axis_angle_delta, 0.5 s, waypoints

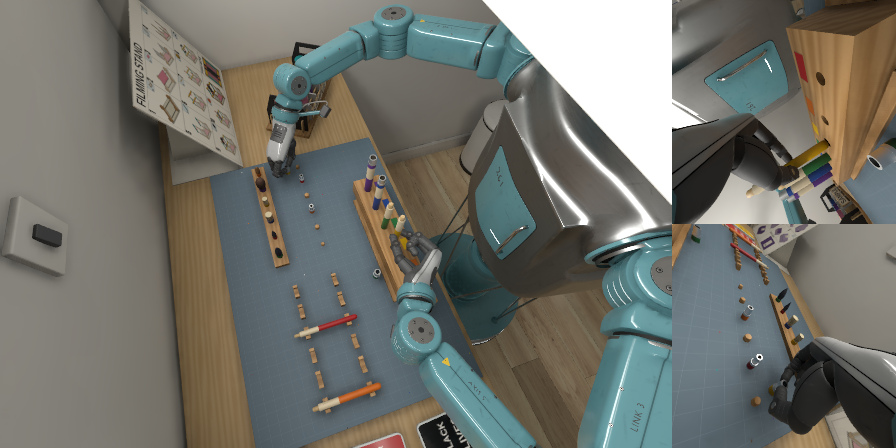R 637 -208 28, 0 0 -100, 55 84 0, 1, tips 18 34 106, 19 57 108, 7 44 66. L 396 56 117, 35 -89 -29, 93 37 0, 2, tips 15 -35 124, 16 -58 126, 7 -45 64. Base. Camera 560 313 717, -5 -45 -89, -99 11 0

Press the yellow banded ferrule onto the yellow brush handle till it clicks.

right position: 0.0 0.0 0.0; gripper: 0.0; thumb: 0.0 0.3 -0.1; index: 0.0 -0.3 -0.1; middle: 0.0 0.1 -0.1
left position: 0.1 0.3 0.4; rotation: 0.89 0.25 0.38 0.1; gripper: 0.0; thumb: 0.1 -0.7 -0.2; index: 0.1 0.7 -0.2; middle: 0.0 0.0 0.0
base: 0.0 0.0 0.0
